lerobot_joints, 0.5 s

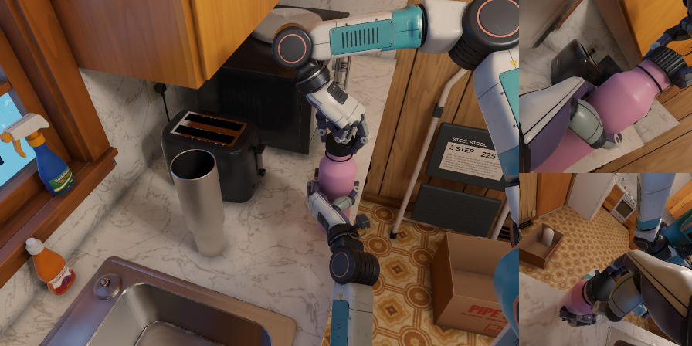R joints -30 134 32 89 144 -116 -149, 387 -349 312, 0 -1 -100, -99 12 0, 49, tips 15 15 123, 24 79 123, 6 79 124, -8 28 64, -17 31 57. L joints 35 -7 -67 99 -6 -31 123, 384 -364 184, -12 -99 0, -99 12 0, 68, tips 15 -7 123, 21 -97 121, 4 -83 123, -13 -86 119, -28 -95 102. Torso joints 443. Camera 306 257 809, 29 -65 -70, -93 -36 -4
{"right_j1.pos": -30.1, "right_j2.pos": 133.6, "right_j3.pos": 31.7, "right_j4.pos": 88.9, "right_j5.pos": 143.7, "right_j6.pos": -115.6, "right_j7.pos": -149.5, "right_grip.pos": 52, "right_thumb_x.pos": 15.3, "right_thumb_y.pos": 15.1, "right_thumb_z.pos": 122.5, "right_index_x.pos": 24.2, "right_index_y.pos": 78.6, "right_index_z.pos": 122.9, "right_middle_x.pos": 6.3, "right_middle_y.pos": 79.2, "right_middle_z.pos": 123.5, "right_ring_x.pos": -7.9, "right_ring_y.pos": 28.4, "right_ring_z.pos": 64.4, "right_little_x.pos": -17.1, "right_little_y.pos": 30.9, "right_little_z.pos": 56.7, "left_j1.pos": 35.3, "left_j2.pos": -7.0, "left_j3.pos": -66.5, "left_j4.pos": 99.0, "left_j5.pos": -6.3, "left_j6.pos": -31.1, "left_j7.pos": 123.0, "left_grip.pos": 73, "left_thumb_x.pos": 15.2, "left_thumb_y.pos": -7.0, "left_thumb_z.pos": 122.8, "left_index_x.pos": 21.1, "left_index_y.pos": -97.0, "left_index_z.pos": 121.0, "left_middle_x.pos": 3.6, "left_middle_y.pos": -83.0, "left_middle_z.pos": 123.0, "left_ring_x.pos": -12.6, "left_ring_y.pos": -86.0, "left_ring_z.pos": 119.4, "left_little_x.pos": -28.0, "left_little_y.pos": -94.6, "left_little_z.pos": 102.0, "t1.pos": 443.0}

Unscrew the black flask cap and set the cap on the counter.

{"right_j1.pos": -26.4, "right_j2.pos": 136.0, "right_j3.pos": 26.4, "right_j4.pos": 85.3, "right_j5.pos": 149.8, "right_j6.pos": -115.6, "right_j7.pos": -145.8, "right_grip.pos": 36, "right_thumb_x.pos": 18.9, "right_thumb_y.pos": 62.9, "right_thumb_z.pos": 99.6, "right_index_x.pos": 20.9, "right_index_y.pos": 49.0, "right_index_z.pos": 116.1, "right_middle_x.pos": 5.7, "right_middle_y.pos": 51.0, "right_middle_z.pos": 113.7, "right_ring_x.pos": -8.0, "right_ring_y.pos": 28.4, "right_ring_z.pos": 63.0, "right_little_x.pos": -16.5, "right_little_y.pos": 30.4, "right_little_z.pos": 58.2, "left_j1.pos": 35.8, "left_j2.pos": -7.0, "left_j3.pos": -66.6, "left_j4.pos": 99.2, "left_j5.pos": -6.0, "left_j6.pos": -31.8, "left_j7.pos": 122.9, "left_grip.pos": 57, "left_thumb_x.pos": 19.3, "left_thumb_y.pos": -59.0, "left_thumb_z.pos": 104.0, "left_index_x.pos": 21.1, "left_index_y.pos": -71.8, "left_index_z.pos": 122.9, "left_middle_x.pos": 4.1, "left_middle_y.pos": -61.6, "left_middle_z.pos": 118.3, "left_ring_x.pos": -12.2, "left_ring_y.pos": -80.5, "left_ring_z.pos": 119.4, "left_little_x.pos": -28.4, "left_little_y.pos": -94.0, "left_little_z.pos": 102.4, "t1.pos": 441.9}
